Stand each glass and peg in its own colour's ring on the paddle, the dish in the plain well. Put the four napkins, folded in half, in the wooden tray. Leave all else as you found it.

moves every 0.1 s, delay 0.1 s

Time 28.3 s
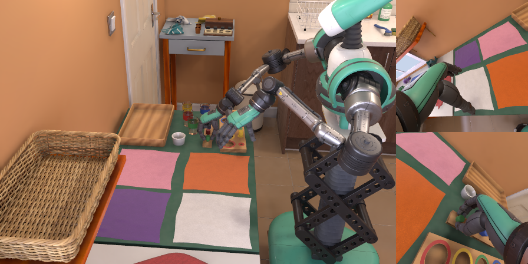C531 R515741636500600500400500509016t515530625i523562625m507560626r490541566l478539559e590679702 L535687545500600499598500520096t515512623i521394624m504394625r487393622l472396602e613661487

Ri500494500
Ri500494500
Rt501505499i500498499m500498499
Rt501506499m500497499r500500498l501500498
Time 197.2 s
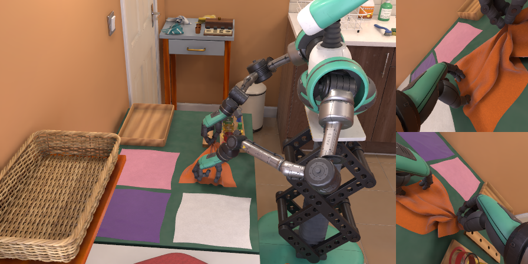C531 R518731611501600500401501489000t517547621i524556625m503550622r490543556l478542551e573688694 L514747571499600500596501472045t515483624i524422625m506423626r490460566l479461559e598692504

Lt500501500
hold
Lm500500499
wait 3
L500503499t500496500i500505500m500504500
hold
L500504499i500505500m500504500
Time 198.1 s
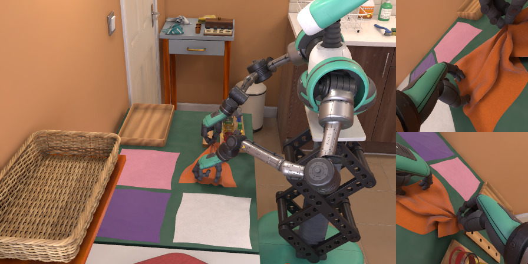C531 R518731612501600500401501489000t517547621i524556625m503550622r490543556l478542551e573688694 L514747571500600500596500472043t515483624i524424625m506425625r490460566l479461559e597692504

L500504499500500500500t500495500i500505500m500504500
Li500505500m500504500
L500503499i499506500m500504501
Lt500494500i499506500m500504501
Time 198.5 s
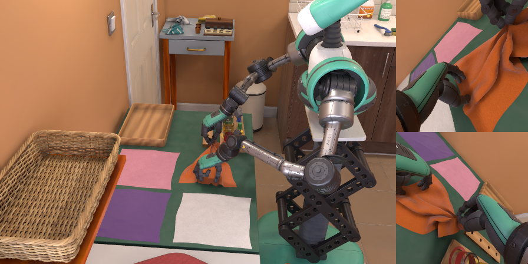C531 R518731612501600500401501489000t517547621i524556625m503550622r490543556l478542551e573688694 L514747571500600500596500472039t515482625i524426626m506430625r490460566l479461559e597692504

Li499504499m500505500
Lt500494500i500502500m500506500
L501504499t500493500i500499500
Lm500506500
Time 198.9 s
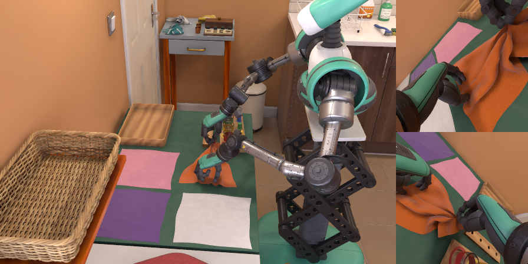C531 R518731612501600500401501489000t517547621i524556625m503550622r490543556l478542551e573688694 L514747571500600500596500471031t515479625i524430626m506435626r490460566l479461559e597692504

Lt500492499m500506499
Lt500492499m500506499
L499503499500500500500t501491499m500506499
Lt501496499m500505500
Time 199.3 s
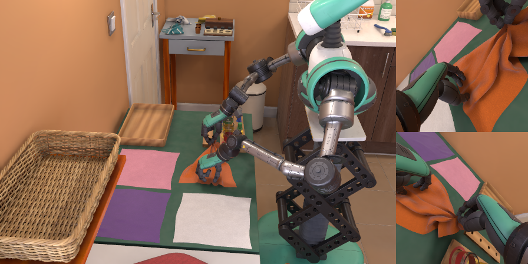C531 R518731611501600500401501489000t517547621i524556625m503550622r490543556l478542551e573688694 L514747571500600500596500471028t514478625i524428626m506441625r490460566l479461559e597692504

Lm500504500
Lm500504500
Lm500505500
Lt500498500m500505500
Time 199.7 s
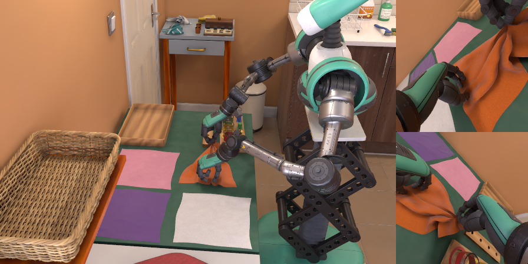C531 R518731612501600500401501489000t517547621i524556625m503550622r490543556l478542551e573688694 L514747571500600500596500471023t515477624i524429626m506446625r490460566l479461559e597692504

Lm500505500
Lt500498500i500501500m500501500
Lt501493499i500504500m500502499r500500499l500500499
Lt501488498i500507499m499504498r500500497l500500497
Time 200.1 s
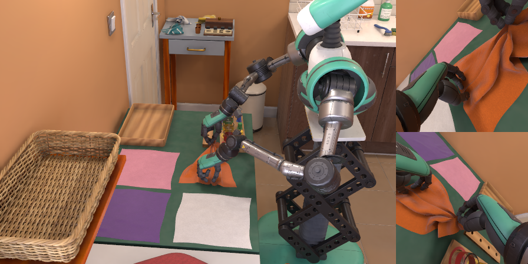C531 R518731612501600500401501489000t517547621i524556625m503550622r490543556l478542551e573688694 L514747571500600500596500471021t515475625i524430626m506449625r490460566l478461559e597692504

Lt501488497m499505497l501500497
Lt500491498i499508498m500504498r500500497
L501503500m500503499r500500497l501499498
Ll501499498
L501503499r500500497l500500498
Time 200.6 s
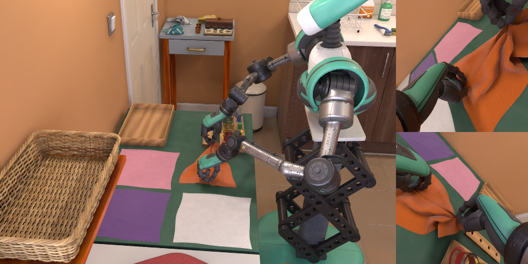C531 R518731612501600500401501489000t517547621i524556625m503550622r490543556l478542551e573688694 L513747571500600500596500471006t516464623i523434625m506453624r490460562l479460556e597692504

Lt500496499i500505499m500503499r500500497l500500498
Ll500500498
L501504499r500499497l500499498
Lt500495499i499505500m499504499l500499498
hold
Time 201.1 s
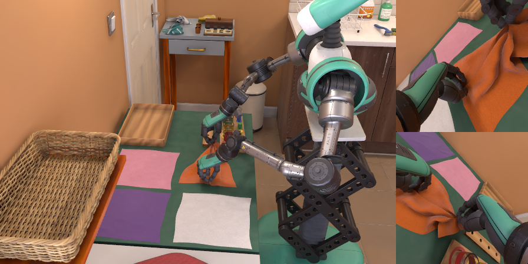C531 R518731612501600500401501489000t517547621i524556625m503550622r490543556l478542551e573688694 L513747571499600500596501472005t516465623i524435625m506454624r490459558l479459552e597692504

Lr500499499l500499499
L502504499t500494498i500505498m500504498
Lr499498499
Li500505499
hold
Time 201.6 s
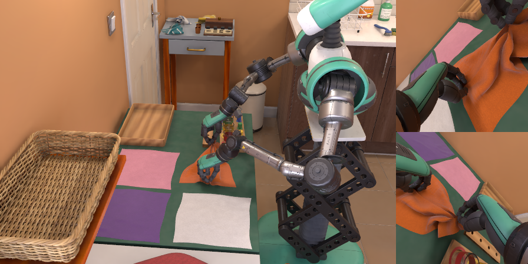C531 R518731611501600500401501489000t517547621i524556625m503550622r490543556l478542551e573688694 L513747571499600500596501471001t517464623i523440624m506454624r490458556l478458551e597692504

hold
Lt500490497i499503499m499506497
L501502500t500488496i499504499m499507496
Lt500487496
hold
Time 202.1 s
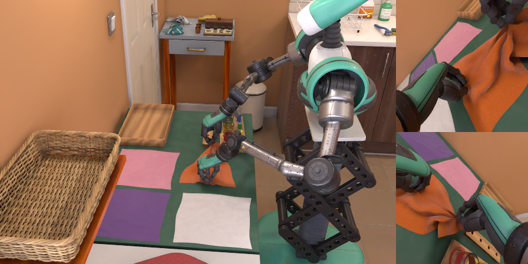C531 R518731611501600500401501489000t517547621i524556625m503550622r490543556l478542551e573688694 L514747571500600500596500471000t518462622i522444623m506454624r490457556l478458551e597692504

hold
Li500502500
Lt498490497
L501501500t498490496
Li500502499
Lt498489496
L501502500
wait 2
Lt498490496
hold
